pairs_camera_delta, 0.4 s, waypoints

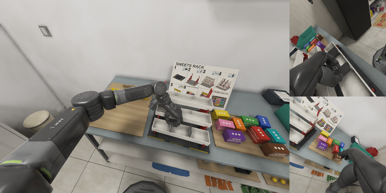R 490 208 244, 0 73 68, 38 -63 67, 96, tips 15 -12 123, 21 106 124, 4 106 125, -13 107 122, -28 104 102. L 147 149 585, 0 77 64, -89 -29 34, 14, tips 16 -36 123, 21 -65 123, 3 -65 123, -10 -40 66, -21 -39 60. Base. Camera 612, 0 -73 -68

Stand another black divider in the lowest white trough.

R: position x=+0 y=+0 z=+0 thumb thumb_x=+0 thumb_y=+0 thumb_z=+0 index index_x=+0 index_y=+0 index_z=+0 middle middle_x=+0 middle_y=+0 middle_z=+0 ring ring_x=+0 ring_y=+0 ring_z=+0 little little_x=+0 little_y=+0 little_z=+0 | L: position x=-21 y=-36 z=-26 rotation rx=-0.1 ry=-2.0 rz=-1.7 thumb thumb_x=+0 thumb_y=+0 thumb_z=+0 index index_x=+0 index_y=+1 index_z=+0 middle middle_x=+1 middle_y=+0 middle_z=+1 little little_x=+0 little_y=+0 little_z=+0 | base forward=+0 left=+0 turn_left=+0.0
